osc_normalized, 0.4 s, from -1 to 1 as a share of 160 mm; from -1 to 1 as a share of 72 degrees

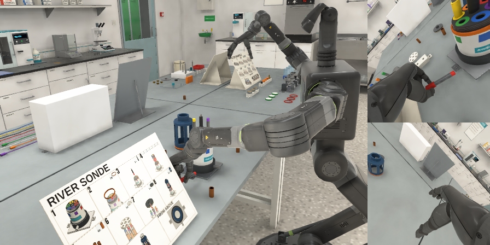R 381 -439 387, 0 0 -100, 100 0 0, 96, tips 15 -12 123, 21 106 124, 4 106 125, -13 107 122, -28 104 102. L 496 315 53, 1 0 -100, -93 38 -1, 3, tips 15 -34 124, 15 -61 125, 6 -45 63, -10 -43 56, -22 -42 51. Base. Camera 199 1235 626, 28 -90 -34, -96 -28 -3

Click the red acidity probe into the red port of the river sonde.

[0.002, -0.001, -0.001, 0.000, 0.000, 0.000, -1.00, 0.000, 0.000, 0.000, 0.000, 0.000, 0.000, 0.000, 0.000, 0.000, 0.000, 0.000, 0.000, 0.000, 0.000, 0.000, -0.021, 0.015, -0.117, 0.000, 0.000, 0.000, 0.99, 0.000, 0.000, 0.000, 0.000, 0.000, 0.000, 0.000, 0.000, 0.000, 0.000, 0.000, 0.000, 0.000, 0.000, 0.000, 0.000, 0.000, 0.000]
